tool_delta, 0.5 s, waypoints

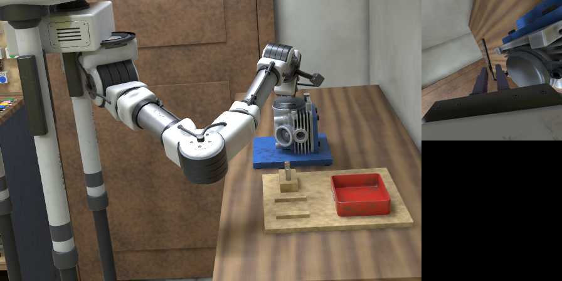R 182 475 1793, 24 50 83, -23 86 -45, 18. Base. Camera 657, -3 32 95, 100 8 0

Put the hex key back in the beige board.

R497495504499482478482
